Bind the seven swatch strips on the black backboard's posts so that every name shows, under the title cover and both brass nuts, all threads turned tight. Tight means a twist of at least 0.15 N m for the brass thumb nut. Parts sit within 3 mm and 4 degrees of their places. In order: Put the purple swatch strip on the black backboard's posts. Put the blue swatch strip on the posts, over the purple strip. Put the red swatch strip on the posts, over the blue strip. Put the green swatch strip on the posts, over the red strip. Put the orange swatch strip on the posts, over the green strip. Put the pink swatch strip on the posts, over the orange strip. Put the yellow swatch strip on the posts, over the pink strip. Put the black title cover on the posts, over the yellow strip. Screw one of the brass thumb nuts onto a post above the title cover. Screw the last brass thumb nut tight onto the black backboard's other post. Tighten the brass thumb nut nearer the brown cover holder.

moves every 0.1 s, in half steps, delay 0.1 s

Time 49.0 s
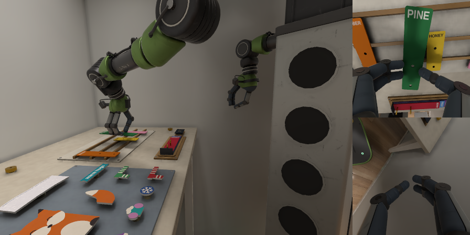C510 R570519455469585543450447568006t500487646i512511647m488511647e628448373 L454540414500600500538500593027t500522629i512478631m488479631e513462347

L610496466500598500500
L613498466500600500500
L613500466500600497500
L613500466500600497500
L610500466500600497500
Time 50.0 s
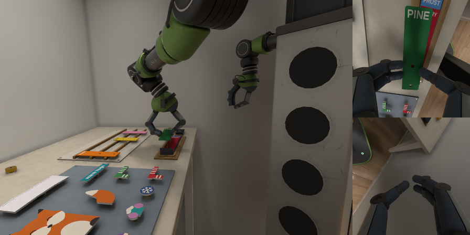C510 R571519455468585543450447568006t500487646i512511647m488511647e628448373 L496541401500600500599500488027t500522629i512478631m488478631e520460332

hold
L504506498500504500500
hold
hold
hold
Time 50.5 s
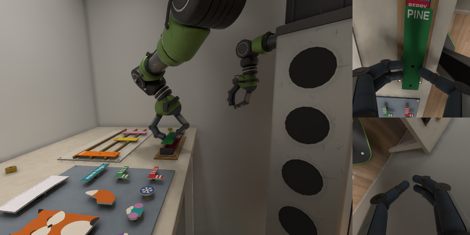C510 R571519455468585543450447568006t500487646i512511647m488511647e627448373 L497543401500600500599500484027t500522629i512478631m488478631e519460332

hold
L499500501500500497500
L499502501
L499506501
L500510500
L500512500
L500512500
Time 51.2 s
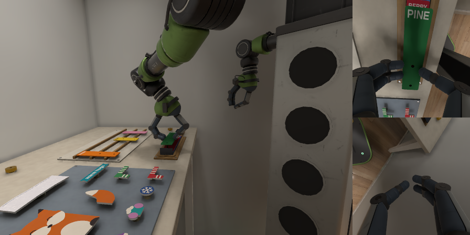C510 R571519455468585543450447568006t500487646i512511647m488511647e628448373 L497544401501600500599499484027t500522629i512478631m488478631e519460333

L500512500
L500512500
L500514500
L500514500
L500514500
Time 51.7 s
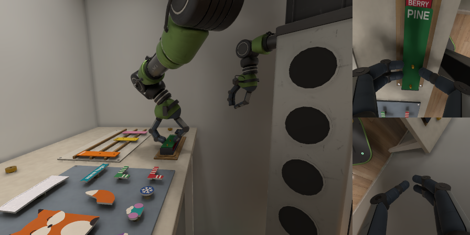C510 R571519455468585543450447568006t500487646i512511647m488511647e628448373 L497546401501600500599499484027t500522629i512478631m488478631e518460334

L500512500
L501512499
L501510499
hold
Lt500492496
